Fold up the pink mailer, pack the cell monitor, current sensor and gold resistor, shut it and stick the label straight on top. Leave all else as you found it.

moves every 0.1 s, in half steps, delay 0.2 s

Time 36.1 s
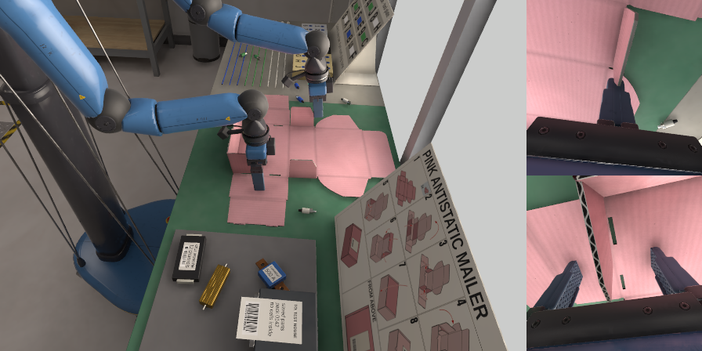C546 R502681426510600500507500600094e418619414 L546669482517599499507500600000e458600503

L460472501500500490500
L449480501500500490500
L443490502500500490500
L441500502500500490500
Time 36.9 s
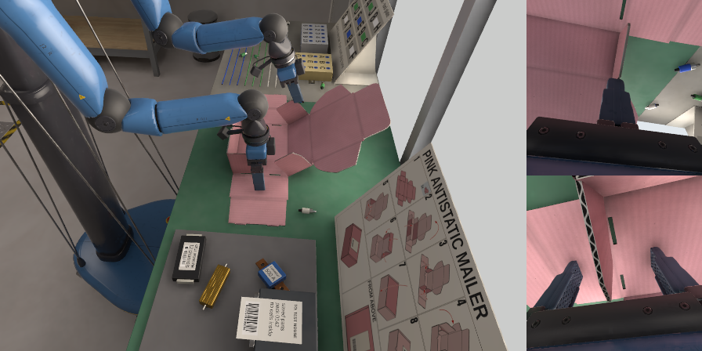C546 R502681426510600500505500600094e418619414 L527657483539592498506500600000e428618509

R501476504498504476500 L472530501501500496500
R495476505498502468500 L476532500499500496500
R486494502498500466500 L480532502500500498500
R496508501498500478500 L488530502500500500500
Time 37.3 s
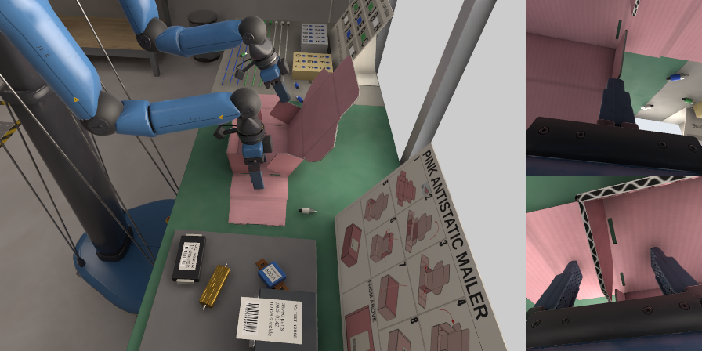C546 R501677426522597499506500600094e407622413 L519658484545589498506500600000e418621511

R516514499 L498526502
R528516499 L506524501
R526516499
R518512501
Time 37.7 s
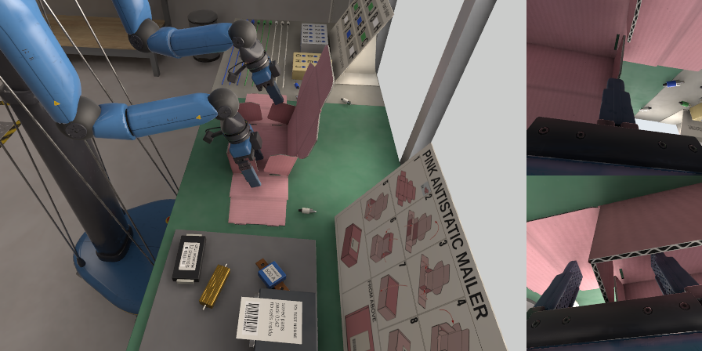C546 R501679426535594498506500600094e403622413 L515659484546589497506500600000e415621512

R510508500
R506506499
hold
hold
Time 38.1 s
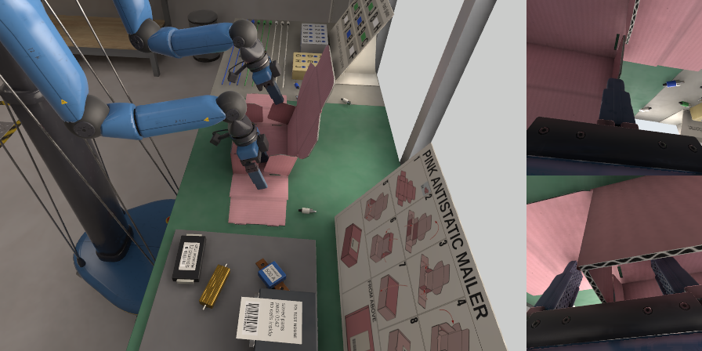C546 R503680426535594498506500600094e406622413 L515659484546589497506500600000e415621512

L502522500500500500500
L496522501
L492524501
L488524502
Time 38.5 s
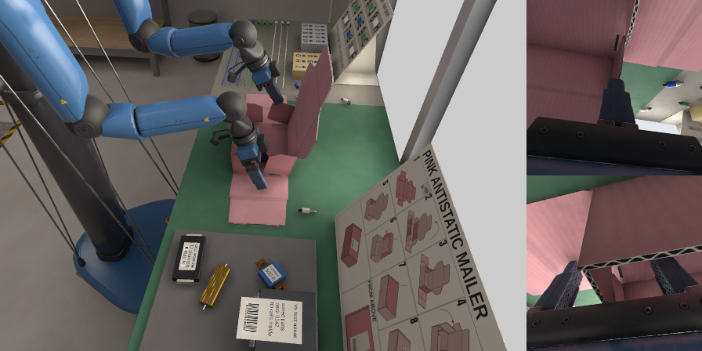C546 R504680426535594498506500600094e405622413 L515660484546589497506500600000e414622513

L488522500
L492520499
L496518499
L500514500
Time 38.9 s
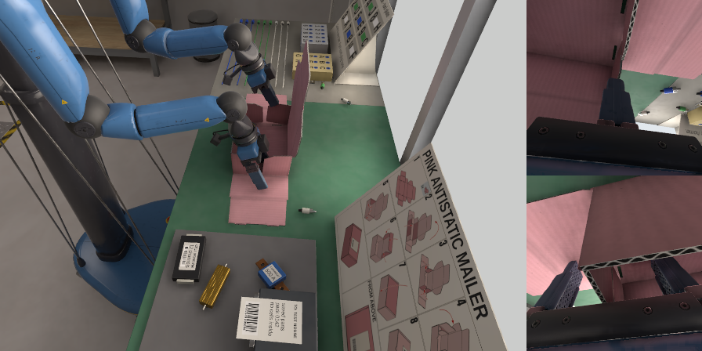C546 R504680426535594498506500600094e405622413 L511662484546589497506500600000e410622514

L502512500
hold
hold
hold
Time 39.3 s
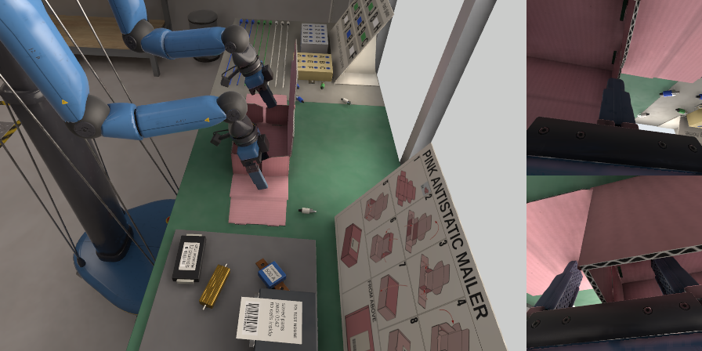C546 R504680426535594498506500600094e405622413 L510663484547588497506500600000e409622514

R504506499500502500460
R504506499500502500460
R502506500498500500460
R502506500500500500460
R502506498500500500460
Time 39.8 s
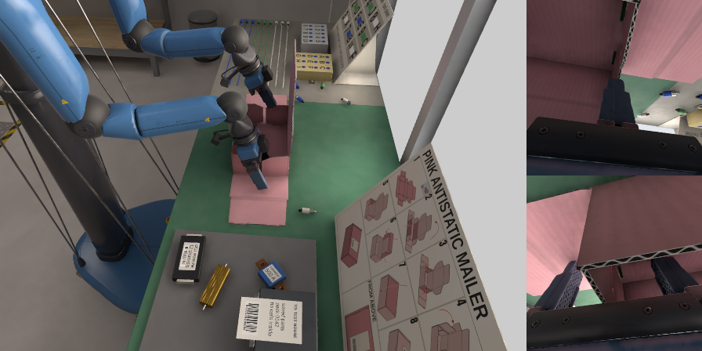C546 R504680426535594498507500600083e406622413 L510663484547588497506500600000e409622514

R500506498500500500460
R500506498500500500460
R500506498500500500472
hold
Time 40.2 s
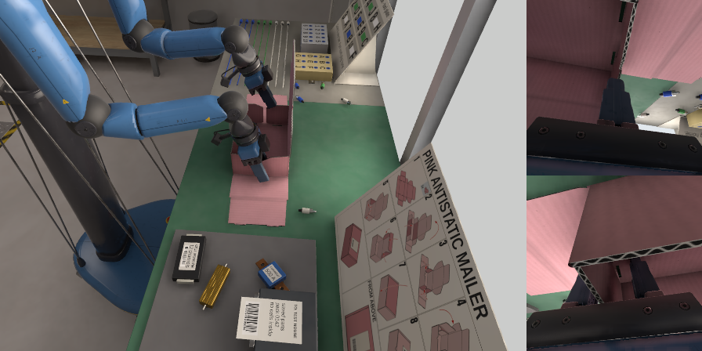C546 R504680427534594498507500600026e406622413 L510663484547588497506500600000e409622514

hold
hold
R500506498498500500497
R500512500
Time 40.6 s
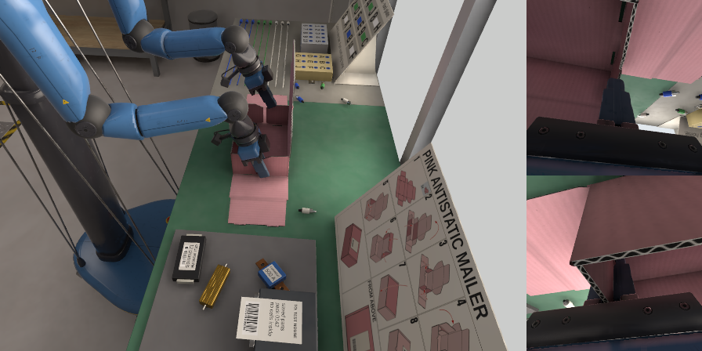C546 R504680426534594498506500600007e406622413 L510663484547588497506500600000e409622514

R500522500498498500500
R500528500
hold
hold
R500528500500500500500
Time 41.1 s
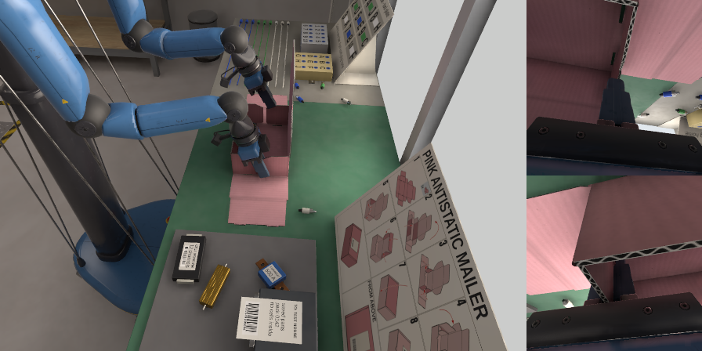C546 R504680426535594498505500600007e406622413 L510663484547588497506500600000e409622514

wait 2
L512486508501500516540
L513466518501498530540
L510464533501498530540
L501478549501500528540
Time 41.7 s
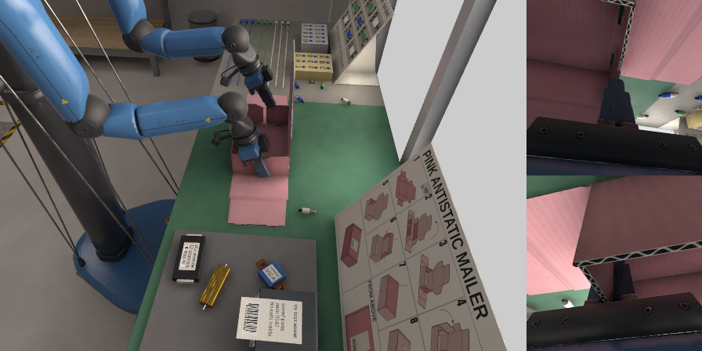C546 R504680427535594498505500600007e406622413 L510661486540592498506500600000e416621512

L492490567502500524540
L485502578502500522540
L487528577498500525540
L495552574496500525540
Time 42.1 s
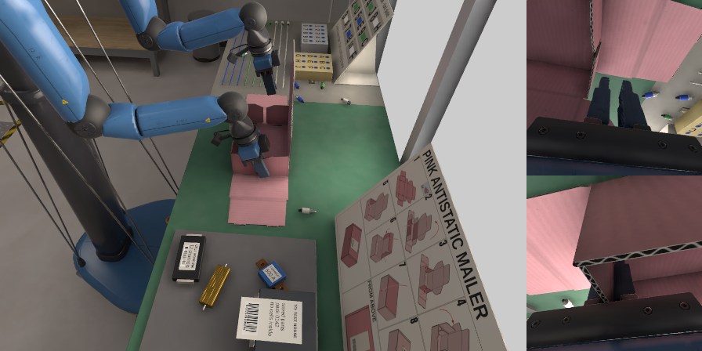C546 R504680427535594498505500600007e406622413 L508656498521598499505500600031e421620514

L497560565496500523540
L499560553497500519527
L501558530498500513500
L502554512
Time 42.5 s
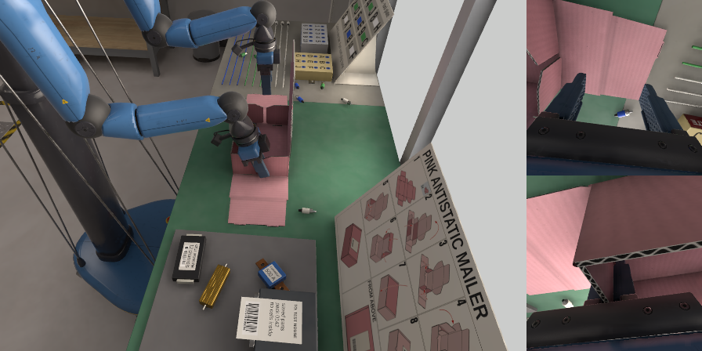C546 R504680427535594498505500600007e406622413 L506667513504600496505504600089e426619518

L503534504
hold
hold
hold
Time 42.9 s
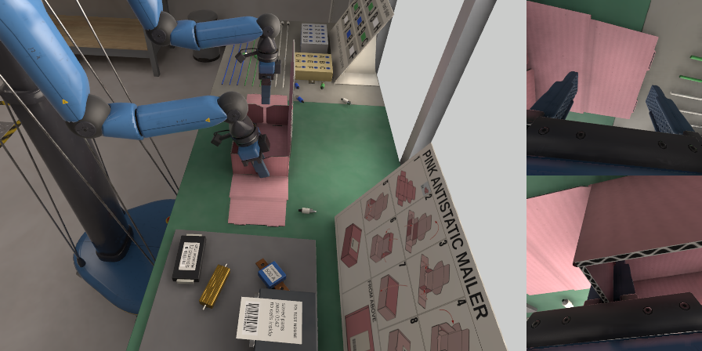C546 R504680427535594498505500600007e406622413 L506675516500600495505505600094e426619518

L508516499
L510530498500502502500
L508530497
L506524497
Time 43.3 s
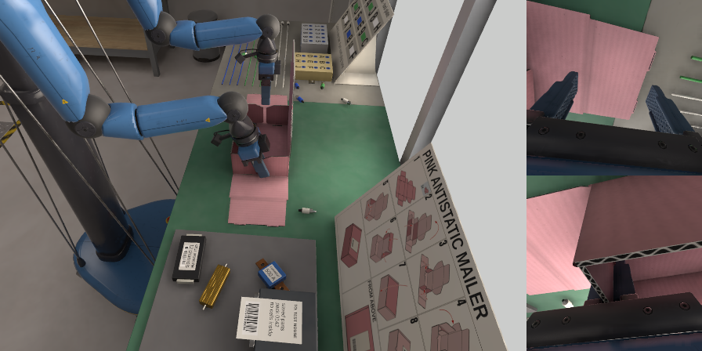C546 R504680427535594498505500600007e406622413 L506677516500600495505505600094e427619518

L505516491
L504508487
L503506485
L503506485
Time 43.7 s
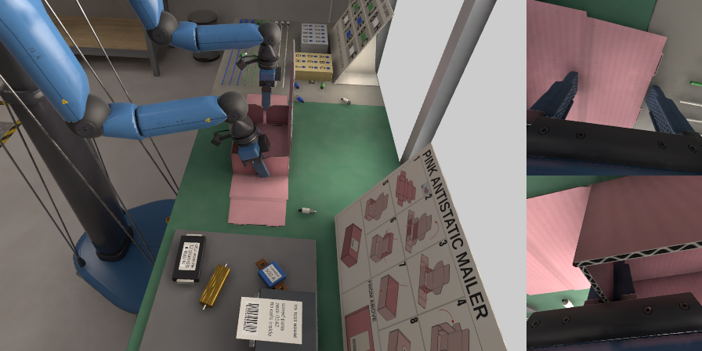C546 R504680427535594498505500600007e406622413 L506681515500600496506504600094e427619518

L503504485
L503502485
L503496485496500501500
R500528502500500500500 L503490483
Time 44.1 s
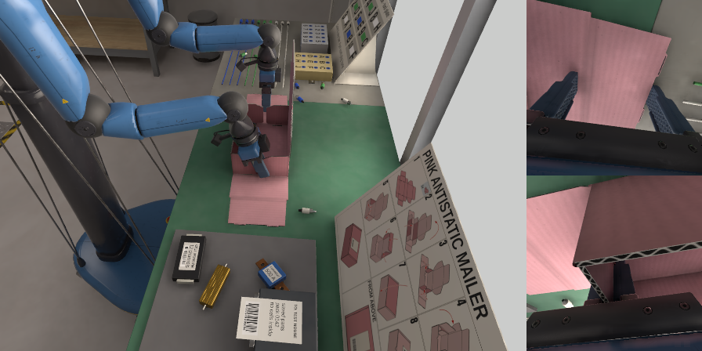C546 R504680427535594498505500600007e406622413 L506681514500600498505502600094e427619517

L503482483
L503478481
L502472477492500501500
L501468473488500502500
